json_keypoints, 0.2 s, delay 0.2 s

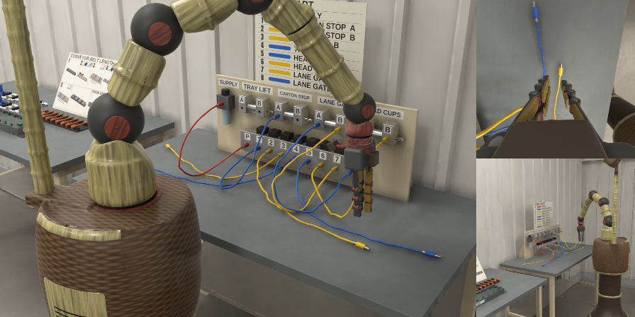R 396 -508 116, -3 -8 -100, -97 24 1, 25. Base. Camera -930 -726 805, 85 37 -38, 39 -92 -2
{"arm": {"points": [399.1, -498.3, 235.2, 417.9, -513.4, 115.5, 373.8, -502.6, 115.8]}, "base": [0.0, 0.0, 0.000]}

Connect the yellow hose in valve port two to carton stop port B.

{"arm": {"points": [381.1, -509.8, 196.2, 398.0, -527.9, 76.6, 355.4, -512.1, 76.8]}, "base": [-0.1, 0.0, 0.000]}
